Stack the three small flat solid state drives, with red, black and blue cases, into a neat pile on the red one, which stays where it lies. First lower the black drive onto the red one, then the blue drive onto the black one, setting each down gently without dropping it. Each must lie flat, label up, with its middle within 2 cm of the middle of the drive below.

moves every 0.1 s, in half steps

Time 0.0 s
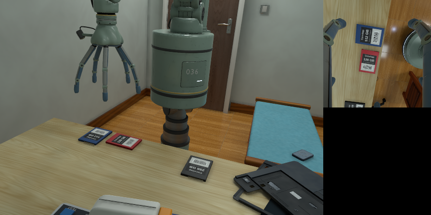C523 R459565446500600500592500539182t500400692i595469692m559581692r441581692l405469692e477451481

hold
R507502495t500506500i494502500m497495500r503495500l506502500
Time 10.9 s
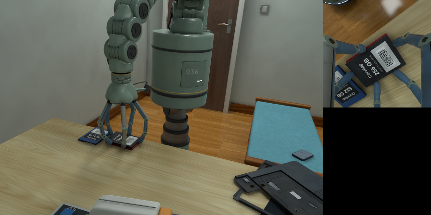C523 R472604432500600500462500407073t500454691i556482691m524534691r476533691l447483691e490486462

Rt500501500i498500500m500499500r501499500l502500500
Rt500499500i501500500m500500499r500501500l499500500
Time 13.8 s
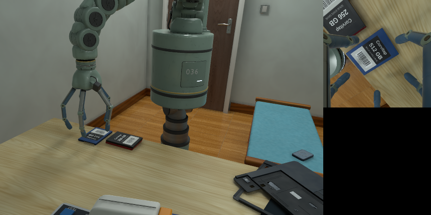C523 R443599444500600500407500536117t500435691i562480691m538553691r462553691l438480691e475488470

R497504501
hold
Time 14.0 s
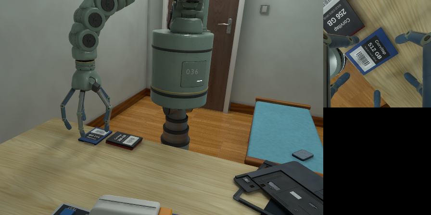C523 R443599444500600500407500536117t500435691i562480691m538553691r462553691l438480691e475489470

hold
hold
hold
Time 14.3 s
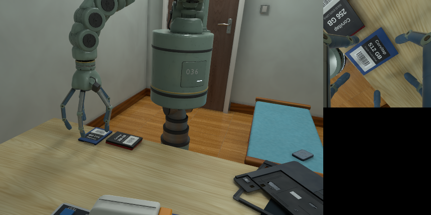C523 R443599444500600500407500536117t500435691i562480691m538553691r462553691l438480691e475489470

R502514501500502500500
R502526501
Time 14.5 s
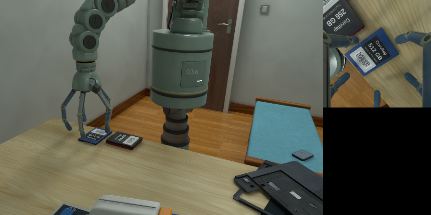C523 R443601444500600500407500537117t500435691i562480691m538553691r462553691l438480691e475489470

R502532501
R499530502499502502500
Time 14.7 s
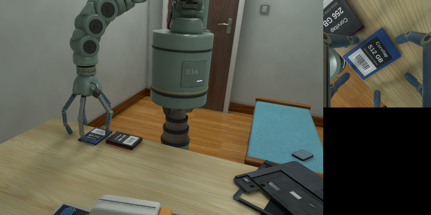C523 R443604444500600501407500537117t500435691i562480691m538553691r462553691l438480691e475492469

R500524500
R498514499
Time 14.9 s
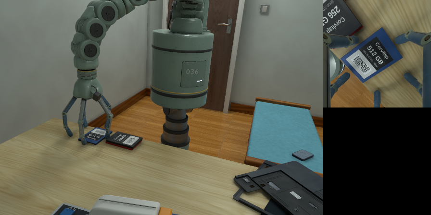C523 R443606444500600500408500538117t500435691i562480691m538553691r462553691l438480691e475494469

R500508500
Rt500505500i494502500m496495500r504495500l505502500
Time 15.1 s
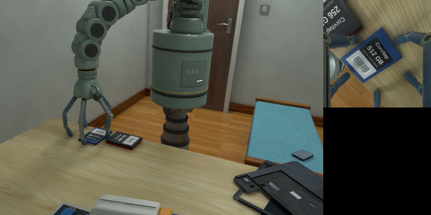C523 R443606444499600500408500538118t500435691i562480691m538553691r462553691l438480691e475494469

Rt500510500i489504500m493490500r507491500l511503500
Rt500511500i488504500m493490500r508489500l511504500
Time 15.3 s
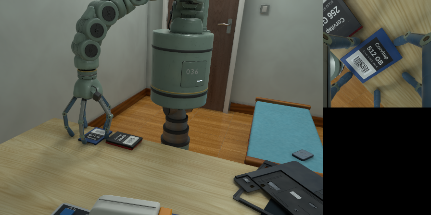C523 R443606444500600500408500538106t500440691i556482691m534547691r465549691l445482691e475494469

Rt500509501i488504501m493490501r508489501l511504500
Rt500495500i500500501m493490501r507490501l501500500
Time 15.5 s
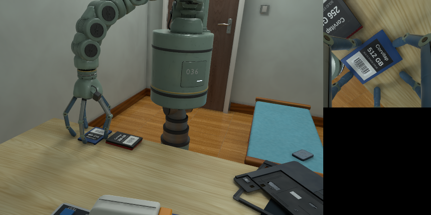C523 R443606444500600500408500538099t500441692i555482691m532544691r468545691l445482692e475494469

Rm493490501r507490501
Rm493490500r507490500
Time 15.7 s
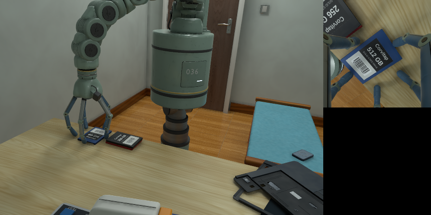C523 R443606444499600500407499538095t500437691i556482691m529539692r470541691l445482692e475494469

Rm493490500r507490500l501500500
Rm493491500r507490500l501500500
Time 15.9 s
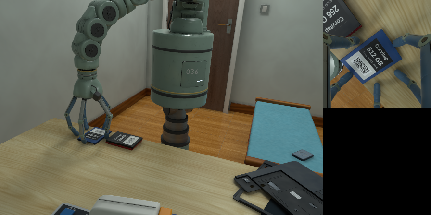C523 R443606444499600500407499538088t500436691i555482691m525534692r474536691l445482692e475494469

Rm497496500r506492500
Rm497496500r503496500
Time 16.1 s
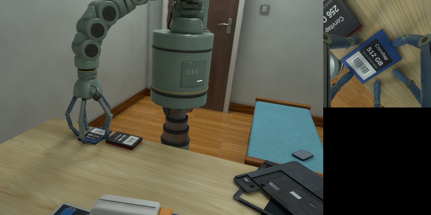C523 R443606444499600500407499538082t500436691i555482691m523532692r477532691l445482692e475494469

Rm497496500r503496500
Rt500505500i496501500m497496499l504501500
Rt500507500i493502500m496494499r504495499l507502500
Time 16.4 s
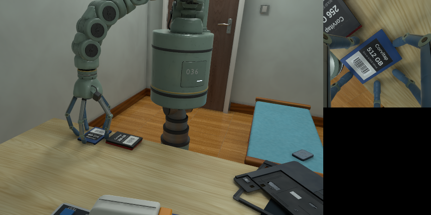C523 R443606444499600500407499538080t500437691i555482691m522530691r477531691l445482692e475494469

Rt500506500
Rt500504500i492503500m498497499r504494499l508503500
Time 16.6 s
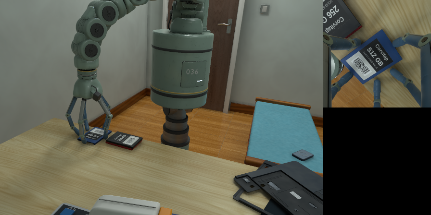C523 R443606444499600500407499538071t500441691i555482691m519526691r480528690l445482691e475494469

hold
hold
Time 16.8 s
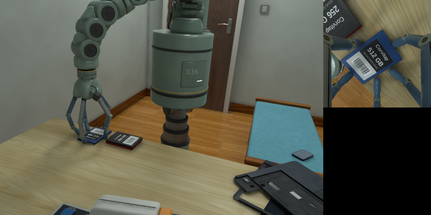C523 R443606444500600499407500538068t500442691i555482691m518525690r482525690l445482691e475494469

hold
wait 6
R499504502
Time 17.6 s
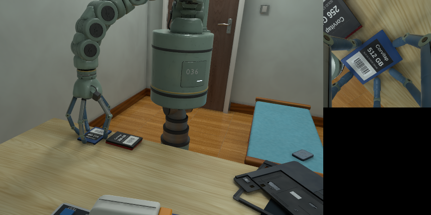C523 R443606444500600499407500538067t500442691i555482691m518525690r482525690l445482691e474494469

R495502501
R488500505
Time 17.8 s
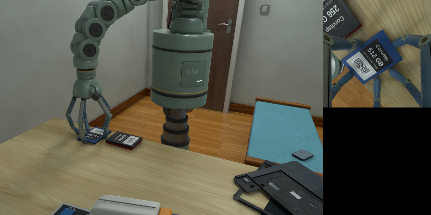C523 R442606445500600500407500538067t500442691i555482691m518525690r482525690l446482692e474494470

R485500505t500502500i494502500l505502500
R491500504t500501500i498501500l502501500
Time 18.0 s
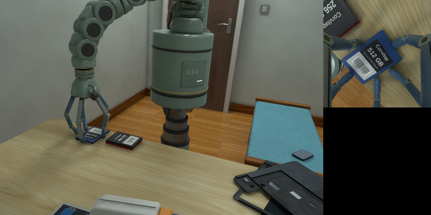C523 R441606445500600500407500538067t500442691i555482691m518525690r482525690l446482692e473494470

Rt500499500i501500500l499500500
R498500499t500498500i502499500m501501500r499501500l499500500
